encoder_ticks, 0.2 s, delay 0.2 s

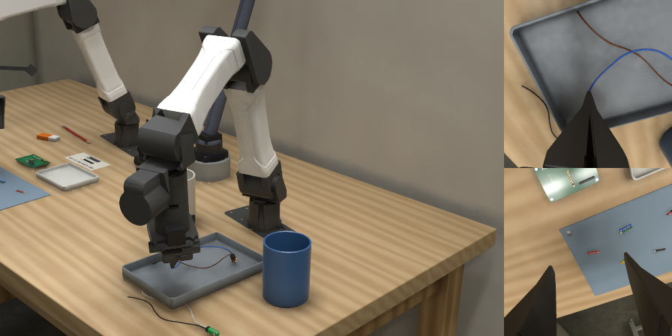R joints -1 21 79 77 86 0, 396 -294 124, 6 7 -100, 1 100 7, 75. L joints -27 18 101 65 90 41, 337 407 48, -6 -4 -100, -93 37 4, 0. Camera 921 1447 681, -55 -76 -36, -81 58 1
2036,2285,2945,2924,3024,2044,75,1741,2257,3193,2791,3067,2518,0

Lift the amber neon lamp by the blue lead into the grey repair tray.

2036,2285,2945,2924,3024,2044,75,1757,2292,3199,2744,3067,2520,0
